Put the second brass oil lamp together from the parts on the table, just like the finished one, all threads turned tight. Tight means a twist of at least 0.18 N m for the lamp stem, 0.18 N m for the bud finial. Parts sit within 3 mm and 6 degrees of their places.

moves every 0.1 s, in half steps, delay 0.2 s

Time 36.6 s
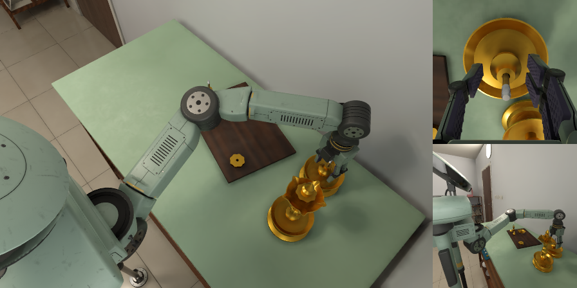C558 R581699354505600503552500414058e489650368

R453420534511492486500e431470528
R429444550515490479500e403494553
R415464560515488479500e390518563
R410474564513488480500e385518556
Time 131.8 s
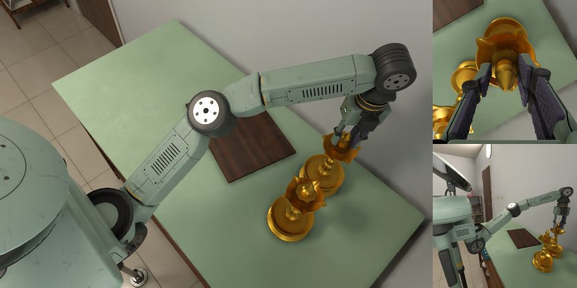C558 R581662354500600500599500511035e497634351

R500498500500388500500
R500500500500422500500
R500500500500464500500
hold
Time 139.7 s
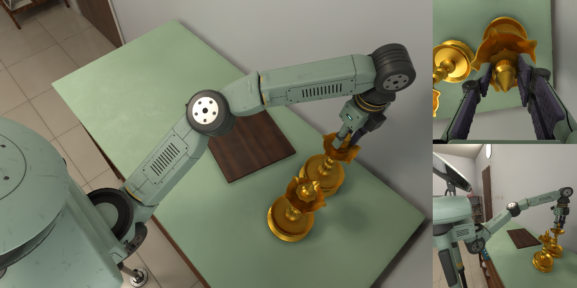C558 R581663354500600500583500556035e496633351

R500500500500474500500
hold
R500500500500500500465
hold
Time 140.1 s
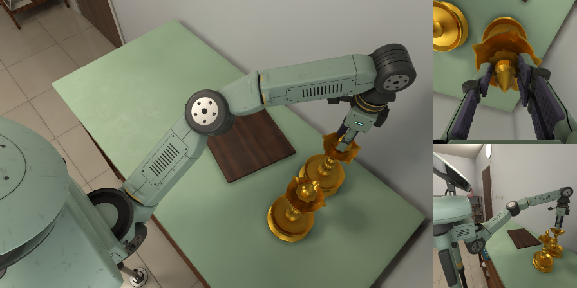C558 R581663354500600500547500588035e496631350

hold
hold
hold
hold
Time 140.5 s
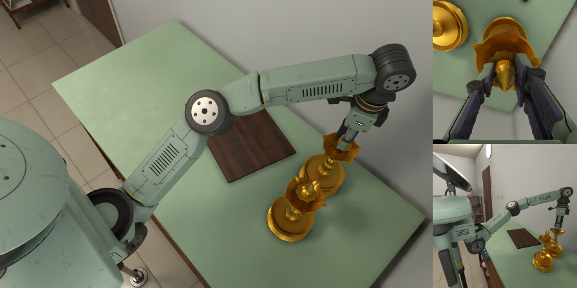C558 R581663354500600500547500588026e496631350

hold
hold
R500500500500512500500
R500500500500550500500
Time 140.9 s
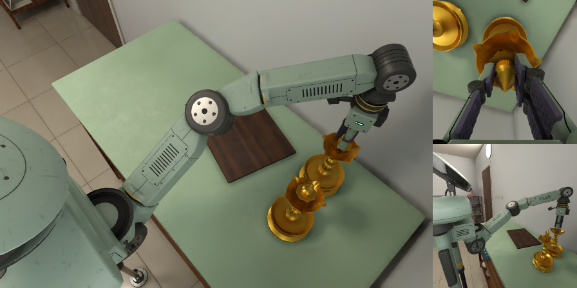C558 R581663354500600500547500588025e496631350

R500500500500590500500
R500500500500612500500
R500500500500616500500
R500500500500614500500
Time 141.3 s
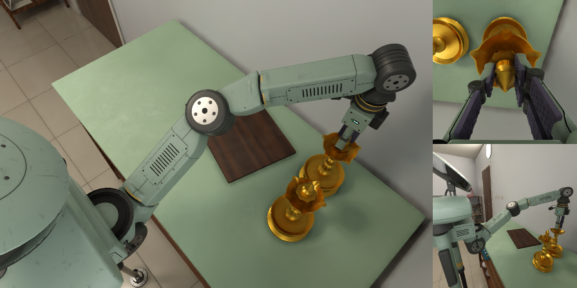C558 R581663354500600500573500569025e496632351

R500500500500616500500
R498500499500614500500
R498500499500618500500
R498500499500614500500
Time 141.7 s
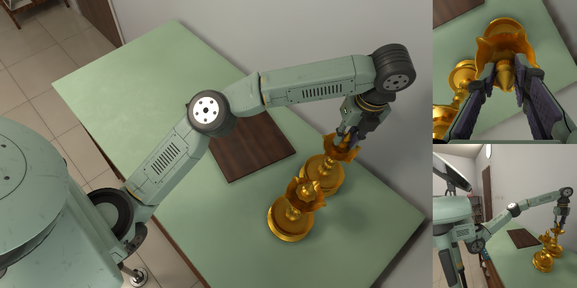C558 R581663354500600500600500495025e497634352

R497500501499616502500
R496500500499614502500
R496500500500616500500
R496500500500612500500
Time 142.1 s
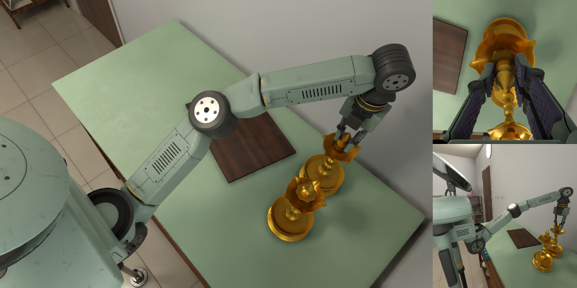C558 R581663354500600500564500423025e497636353

R496500500502616501500
R496500502502616501500
R496500502502614501500
R496500502502614501500
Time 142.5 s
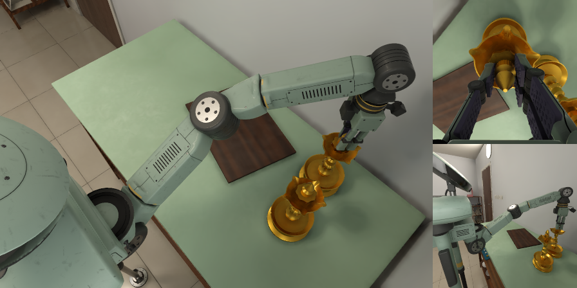C558 R581663354501600499487500401025e498638353

R496500502502614501500
R496500502503614499500
R495500504503612499500
R497500505503614499500
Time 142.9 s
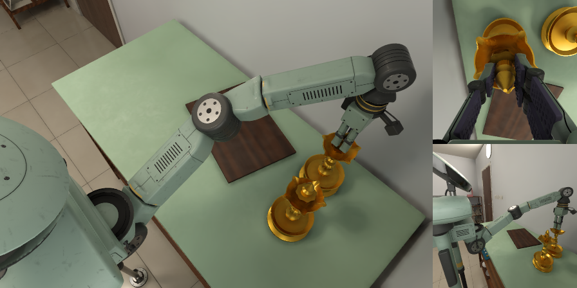C558 R581663353500600499418499443025e499639353

R498500503501614498500
R498500503501612498500
R498500503501614498500
R498500503501614498500
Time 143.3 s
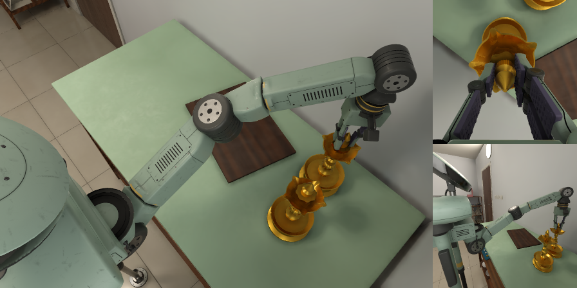C558 R581663353500600500402500520025e499640353

R500500504500604500500
R500500504500566500500
hold
hold
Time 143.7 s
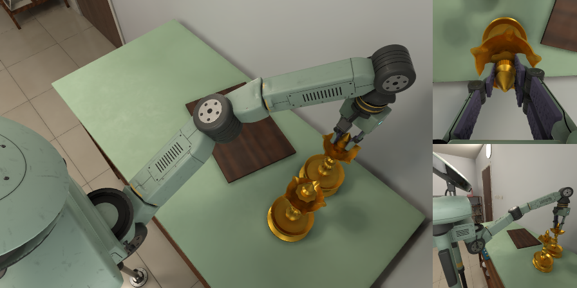C558 R581663353499600500446500584025e500641354

R500500500500500500500
hold
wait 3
R500500500500500500510
hold
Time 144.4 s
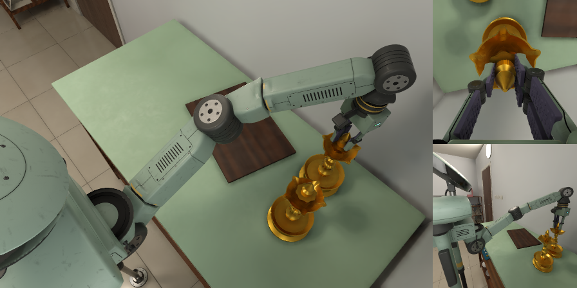C558 R581663353499600500455500589025e500641354

hold
R500500500
R500498500500478500500
R501498503501436498500
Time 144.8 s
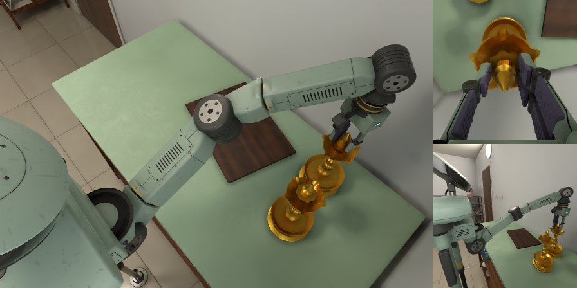C558 R581663353499600500455500589035e500641354

R501500503501402498500
R499502502500388500500
R499500502498386499500
R500500500498386499500
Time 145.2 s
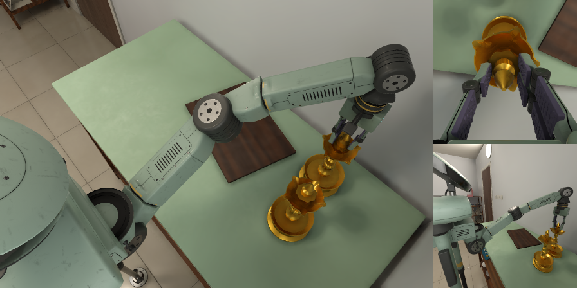C558 R581663354500600500418500557035e499641354

R500500500500386500500
R500500500500386500500
R500500500500384500500
R499500502500384500500
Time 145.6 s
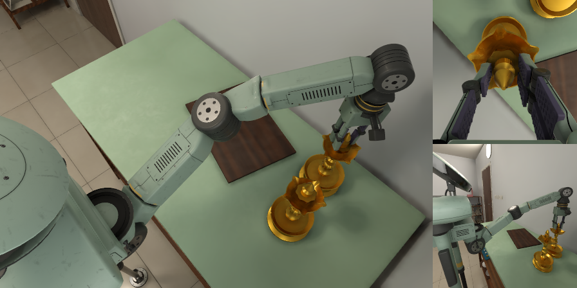C558 R581663354500600500401500490035e499640354

R500500500500384500500
R500500500500384500500
R500500500500384500500
R500498500500384500500
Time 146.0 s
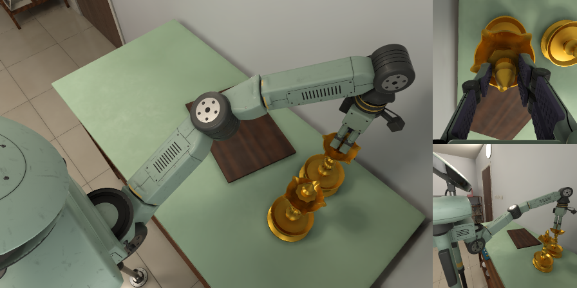C558 R581663354500600500448500415035e498638353

R500500500500386500500
R500500500500386500500
R500500500500384500500
R500500500500386500500
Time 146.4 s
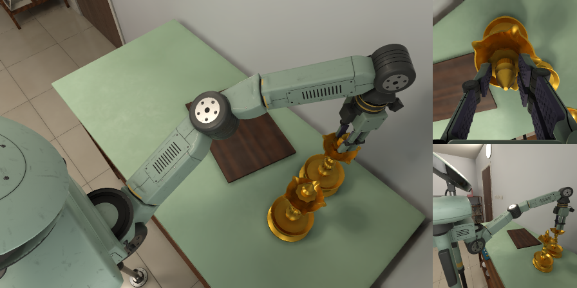C558 R581663354500600500527500404035e498637353

R500500500500384500500
R500500500500386500500
R500500500500386500500
R500500500500386500500
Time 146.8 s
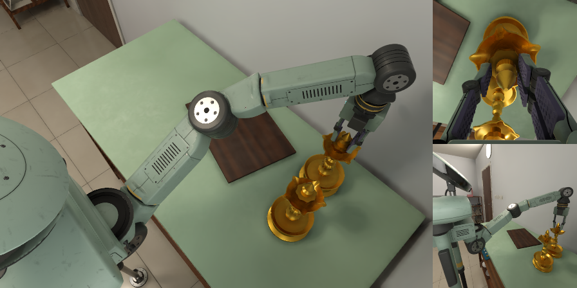C558 R581663354500600500589500455035e497635352

R500500500500386500500
R500500500500386500500
R500500500500384500500
R500498500500386500500
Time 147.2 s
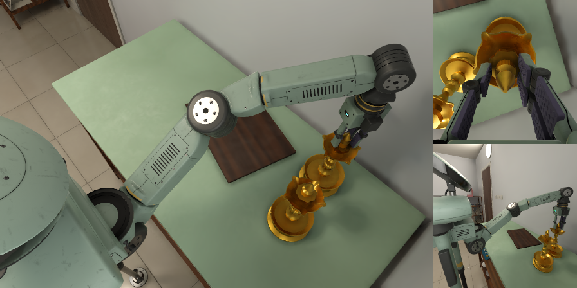C558 R581663354500600500594500533035e497634351

R500498500500404500500
R500500500500448500500
R500502500500484500500
hold
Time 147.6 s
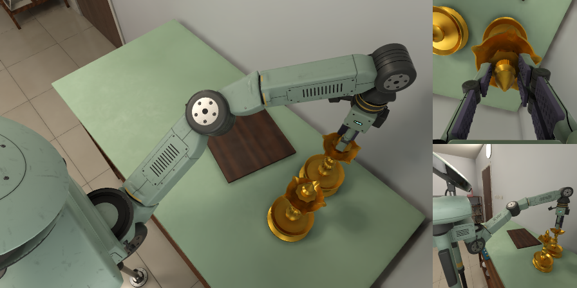C558 R581663354500600500549500587035e496632350

R500500500500500500465
hold
hold
hold
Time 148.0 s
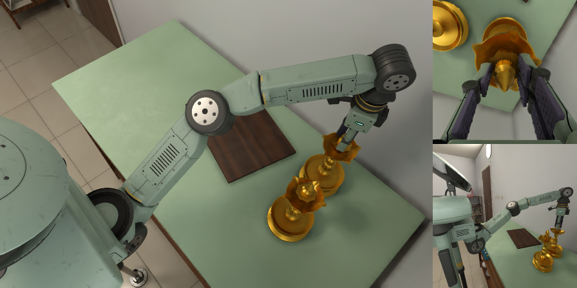C558 R581663354500600500547500588034e496631350

hold
hold
hold
hold
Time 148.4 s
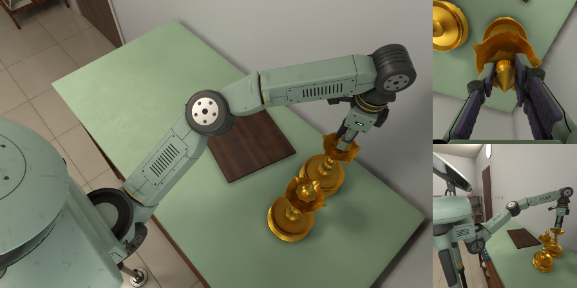C558 R581663354500600500547500588026e496632350

R500500500500520500500
R500500500500562500500
R500500500500596500500
R500500500500608500500
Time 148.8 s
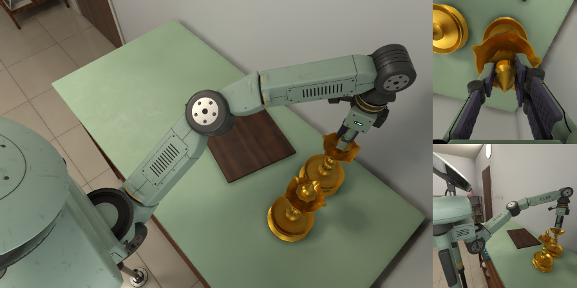C558 R581663354500600500551500586026e496632350

R500500500498608499500
R500500500498610499500
R498500499500610500500
R498500499500612500500
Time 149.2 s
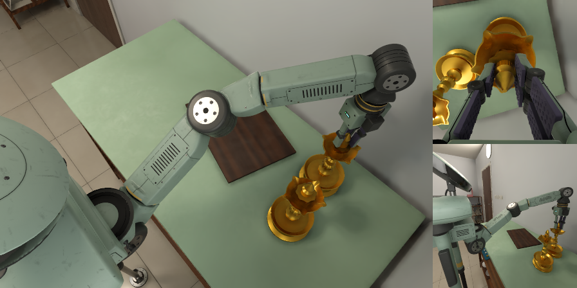C558 R581663354500600500597500522026e496633351

R498500499500612500500
R498500499500612500500
R497500501500610500500
R497500501500610500500
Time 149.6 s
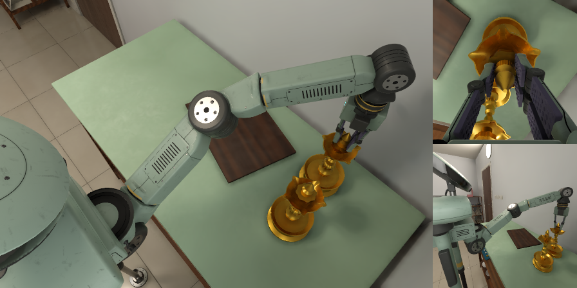C558 R581663354500600500584500446026e497635352

R497500501502608501500
R497500501502612501500
R497500501502610501500
R497500501502610501500
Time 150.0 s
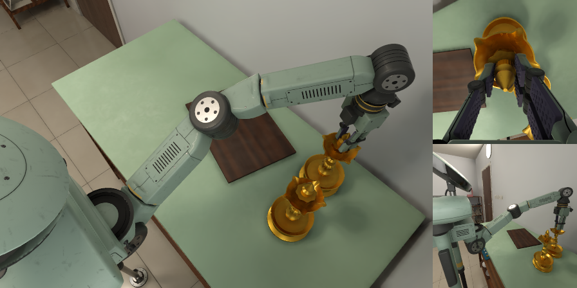C558 R581663354500600499522499402025e498637353

R497500501502608501500
R497500501502612501500
R499500502501610498500
R498500503501612498500
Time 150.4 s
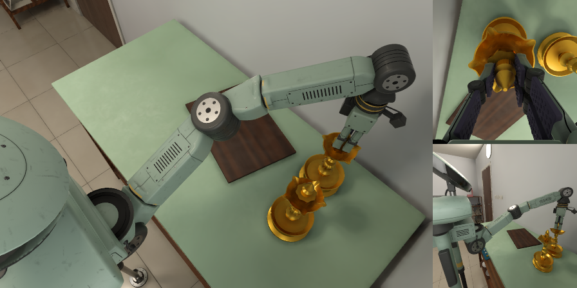C558 R581663354500600499455499411025e498639353

R498500503501610498500
R499500502501610498500
R499500502501608498500
R499500502501610498500
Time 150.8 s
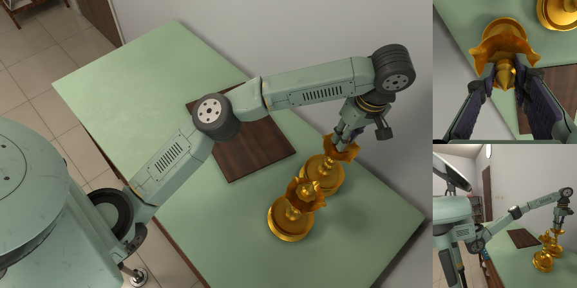C558 R581663354500600499402500479025e499640354

R500500500500496500500
hold
hold
hold
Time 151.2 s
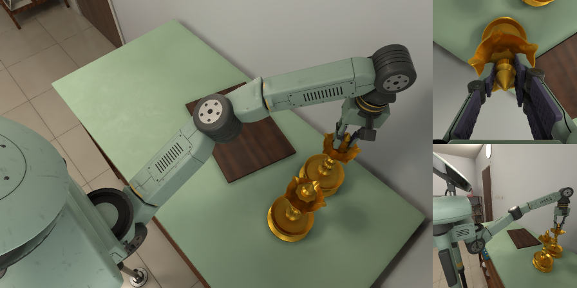C558 R581663354499600500400499507025e500640353

hold
R500498500500506500500
R500498500500512500500
R500496500501512498500
hold
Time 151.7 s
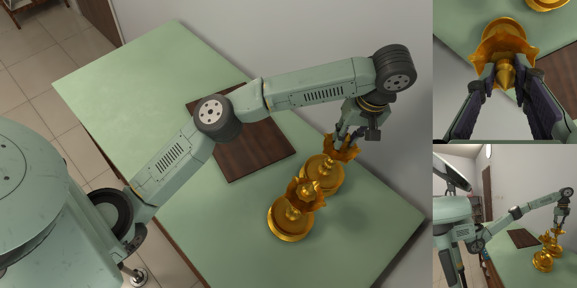C558 R581663354499600499400499507025e500640353

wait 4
R500494500
hold
hold
R500494500499516497500
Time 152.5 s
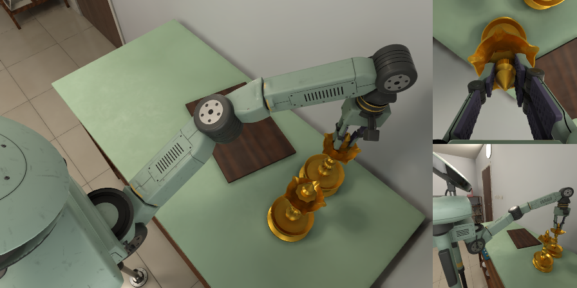C558 R581663354499600500401499510025e500640353

R500494500499530497500
R500494500499526497500
hold
hold
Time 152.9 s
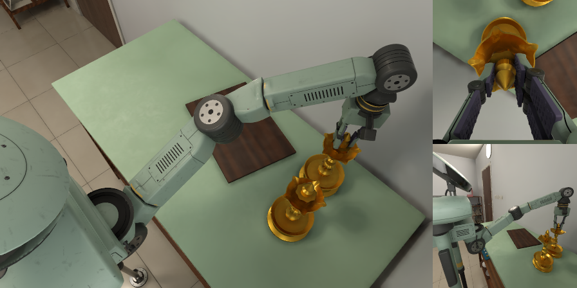C558 R581663354499600499402499522025e500640353

R500500500500500500500
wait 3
R500500500500500500527
hold
hold
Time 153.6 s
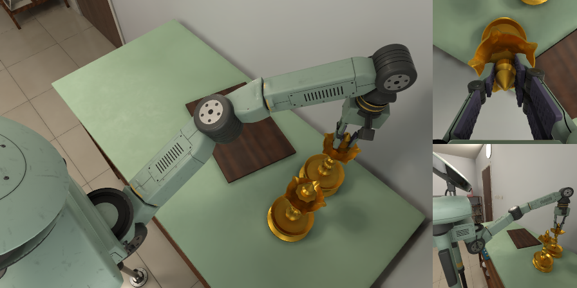C558 R581663354499600499403499523025e500640353

hold
hold
hold
R498498499
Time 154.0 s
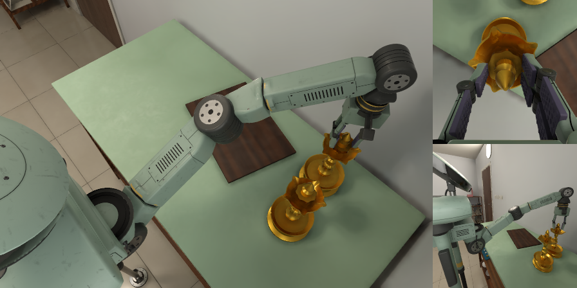C558 R581663354499600499403499524049e500640353

R496492481501500498500
R490488456500496496500
R489486442492484497500
R492488441480468502500
